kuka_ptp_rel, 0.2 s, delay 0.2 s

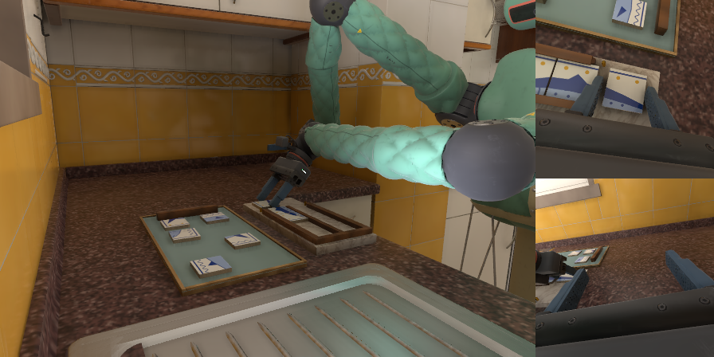R joints 123 1 134 139 -33 -117 22, 586 -508 1039, 99 12 -1, 12 -99 7, 110. L joints 83 1 -92 98 -140 96 97, 738 -278 945, 68 4 -73, 5 -100 0, 60. Torso joints 630. Camera 1122 552 1189, -41 -89 -20, -91 42 0

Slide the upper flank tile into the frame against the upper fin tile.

R: PTP_REL {A1 -0.04, A2 0.07, A3 -0.02, A4 -0.06, A5 -0.03, A6 -0.01, A7 0.03}
L: PTP_REL {A1 -0.08, A2 2.11, A3 0.00, A4 2.09, A5 -0.13, A6 0.02, A7 -0.05}
